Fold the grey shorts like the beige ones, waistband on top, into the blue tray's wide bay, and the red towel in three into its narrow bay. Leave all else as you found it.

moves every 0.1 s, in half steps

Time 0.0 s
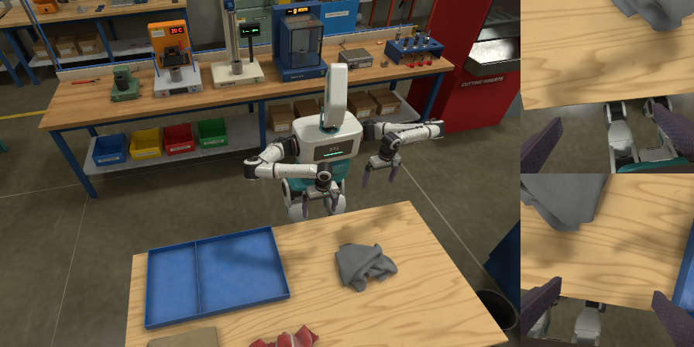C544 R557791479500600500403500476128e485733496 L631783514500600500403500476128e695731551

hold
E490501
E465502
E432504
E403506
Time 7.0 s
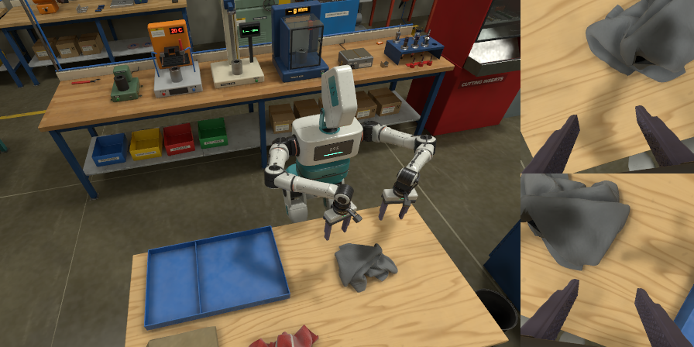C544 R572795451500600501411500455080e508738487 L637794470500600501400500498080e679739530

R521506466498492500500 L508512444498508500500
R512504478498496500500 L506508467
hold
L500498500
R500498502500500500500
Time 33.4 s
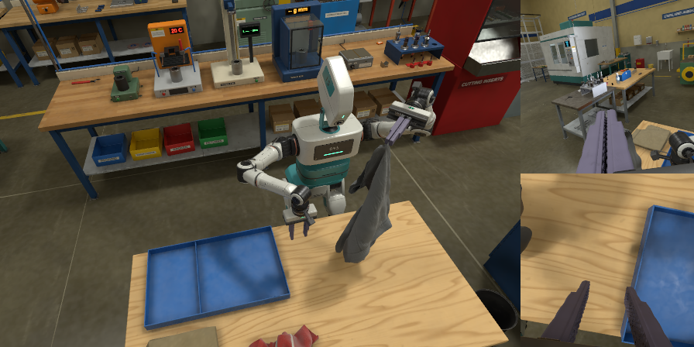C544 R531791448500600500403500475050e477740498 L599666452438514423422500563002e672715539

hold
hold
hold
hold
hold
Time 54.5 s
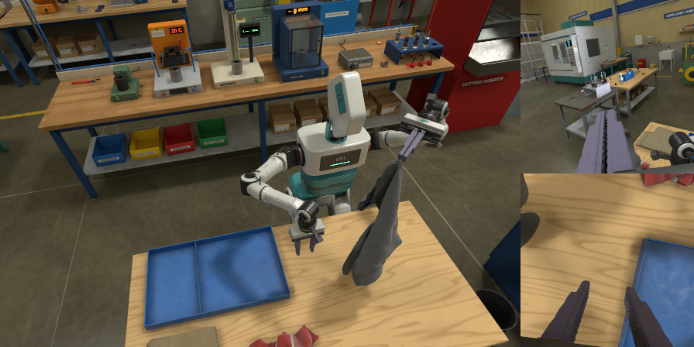C544 R536791429500600500403500475050e482740479 L604666433438514423422500563002e677716520

hold
hold
hold
hold
hold
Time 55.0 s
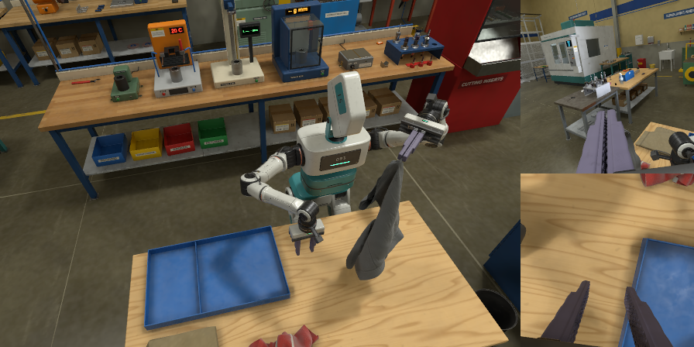C544 R536791429500600500403500475050e482740479 L604666433438514423422500563002e677716520

hold
hold
hold
hold
hold
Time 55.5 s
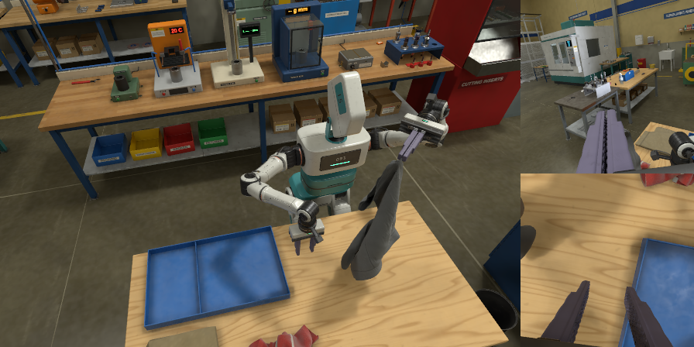C544 R536791429500600500403500475050e482740479 L604666433438514423422500563002e677716520

hold
hold
hold
hold
hold
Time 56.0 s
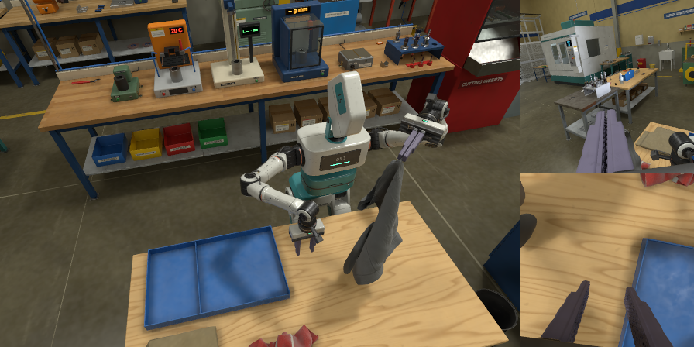C544 R536791429500600500403500475050e482740479 L604666433438514423422500563002e677716520

hold
hold
hold
hold
hold
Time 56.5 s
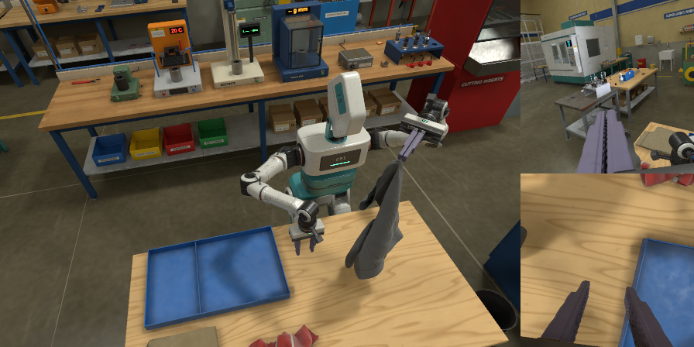C544 R536791429500600500403500475050e482740479 L604666433438514423422500563002e677716520

hold
hold
hold
hold
hold
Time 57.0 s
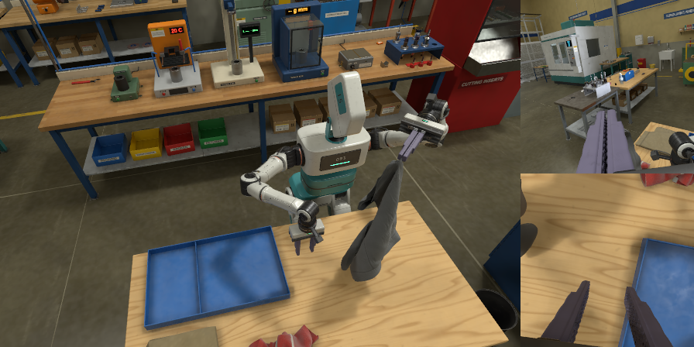C544 R536791429500600500403500475050e482740479 L604666433438514423422500563002e677716520

hold
hold
hold
hold
hold
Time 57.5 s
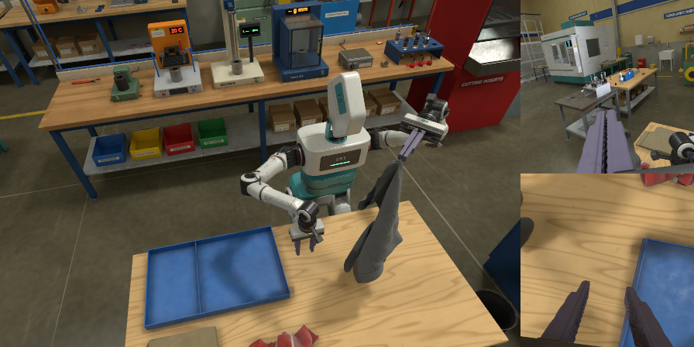C544 R536791429500600500403500475050e482740479 L604666433438514423422500563002e677716520

hold
hold
hold
hold
hold
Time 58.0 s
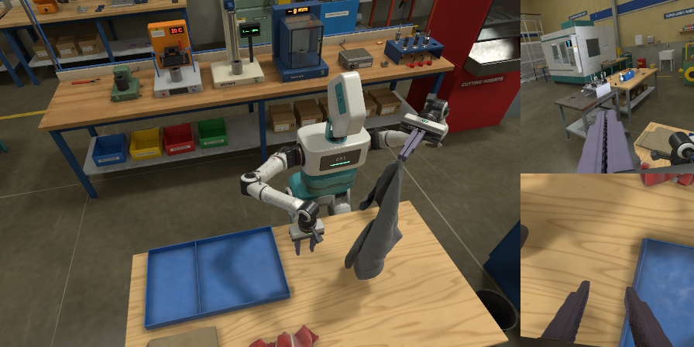C544 R536791429500600500403500475050e482740479 L604666433438514423422500563002e677716520

hold
hold
hold
hold
hold
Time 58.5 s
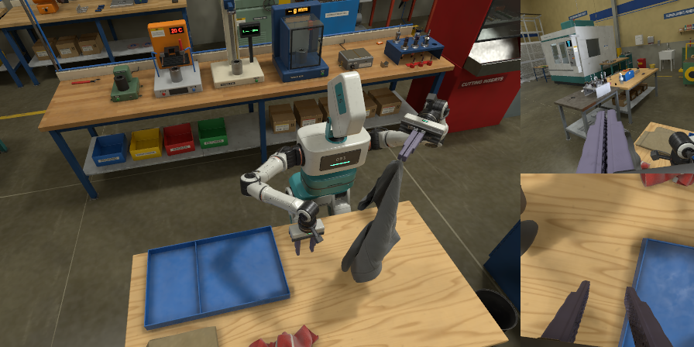C544 R536791429500600500403500475050e482740479 L604666433438514423422500563002e677716520

hold
hold
hold
hold
hold
